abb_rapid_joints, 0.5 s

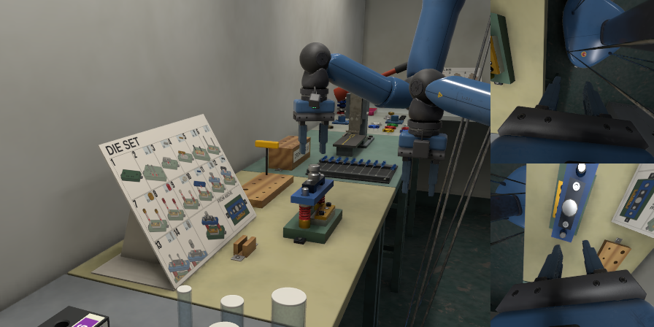R joints -26 5 109 0 -114 105, 416 -53 185, 0 0 -100, 98 19 0, 40. L joints -51 -31 130 0 -99 125, 183 88 132, 0 0 -100, -96 29 0, 44. Torso joints 807. Base. Camera 440 1158 450, 12 -96 -25, -99 -12 0
T_ROB_R: MoveAbsJ [-25.6,4.9,109.1,0.3,-114.2,105.1], vmax, fine, tool0;
T_ROB_R: g_MoveTo 39.8;
T_ROB_L: MoveAbsJ [-51.4,-31.1,130.3,-0.1,-99.0,124.7], vmax, fine, tool0;
T_ROB_L: g_MoveTo 43.8;
Set_torso [806.7];
Set_base [0.0,0.0,0.0];

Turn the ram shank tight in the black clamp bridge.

T_ROB_R: MoveAbsJ [-9.9,0.1,111.3,0.0,-111.6,89.3], vmax, fine, tool0;
Set_base [-0.1,0.0,0.0];
